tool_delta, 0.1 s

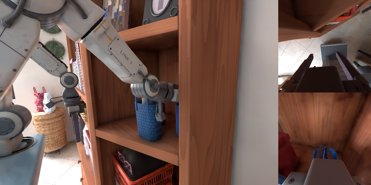R 186 130 537, 70 35 62, 65 2 -76, 9. L -288 266 556, 0 100 0, 51 0 -86, 80. Camera 272, -1 16 99, 100 5 0

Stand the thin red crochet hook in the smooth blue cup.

R498500501500499500491 L500500500
